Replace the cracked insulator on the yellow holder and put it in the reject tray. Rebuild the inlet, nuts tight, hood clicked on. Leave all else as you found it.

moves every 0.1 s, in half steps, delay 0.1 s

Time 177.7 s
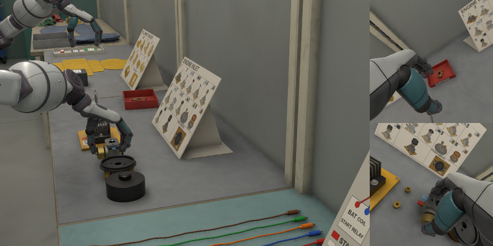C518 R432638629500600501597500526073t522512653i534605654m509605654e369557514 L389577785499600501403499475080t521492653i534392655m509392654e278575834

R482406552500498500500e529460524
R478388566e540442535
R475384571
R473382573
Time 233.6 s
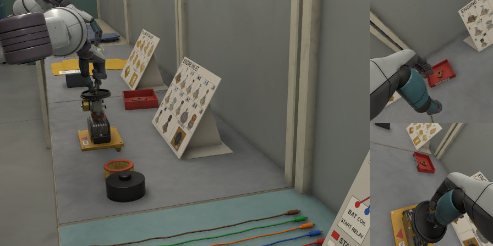C518 R413602688499600501553500585002t521543653i524576654m509554585e402538550 L389577785499600501403499475080t521492653i534392655m509392654e278575834

R499500498499582498500e528470567
R499500498498588499500t503520493m500500497
R500500500498596499500e540458607
R498500501498604499500m500501498
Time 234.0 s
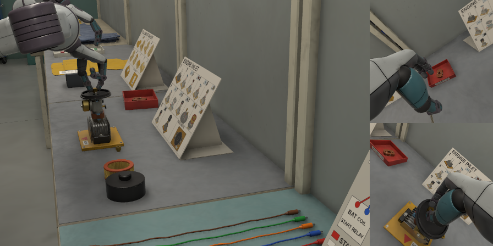C518 R413602689499600502591500542002t522543653i524576654m509554581e407533562 L389577785499600501403499475080t521492653i534392655m509392654e278575834

R498500501498610499500e536462639
R498500501496614499500
R498498501494616500500e513450639
R498500501494620500500e507456622
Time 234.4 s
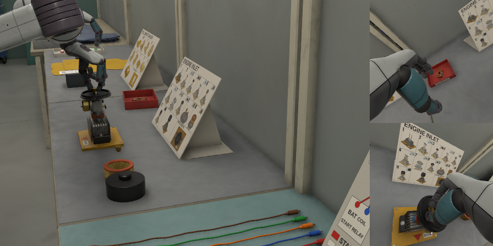C518 R413602689500600503594501465002t522543653i524576654m509555579e415527587 L389577785499600501403499475080t521492653i534392655m509392654e278575834

R498498501496624499500e507482597
R500498500496624501500e508506572
R500498500499622502500
R498498501498622501500e506512521
